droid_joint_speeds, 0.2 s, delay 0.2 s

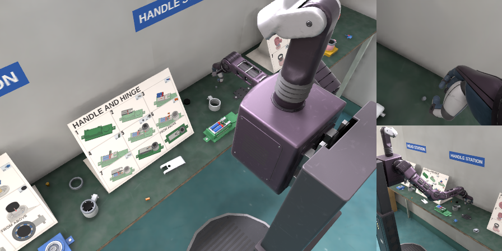R joints 26 28 -9 62 16 -51 18, 571 -370 56, 0 -4 -100, 94 -33 1, 10, tips 15 23 90, 14 56 92, 5 36 63, -8 34 56, -18 33 50. Torso joints 744. Base. Camera -137 437 1025, 47 -42 -78, -67 -75 0

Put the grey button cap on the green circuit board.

[0.02, -0.01, -0.01, -0.06, 0.00, 0.04, -0.01, 0.87, 0.000, 0.000, 0.000, 0.000, 0.000, 0.000, 0.000, 0.000, 0.000, 0.000, 0.000, 0.000, 0.000, 0.000, 0.000, 0.000, 0.000, 0.000, 0.00]
